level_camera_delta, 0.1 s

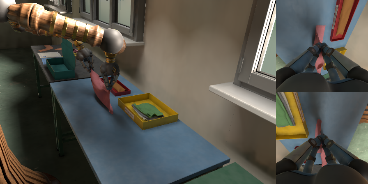R -159 595 1426, -4 99 9, -94 -7 34, 0, tips 0 -9 183, 10 1 184, -1 11 184, -12 -2 182. L -343 595 1757, 38 92 6, 23 -15 96, 3, tips 0 9 183, 11 -3 184, 2 -14 181, -10 -1 184. Base. Camera 808, 2 40 92, 100 -6 0

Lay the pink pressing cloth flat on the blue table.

R487514492498498504499t500515492i479499490m500479489r519502489 L485513493501500498497t500484492i479503489m498516491r520501490
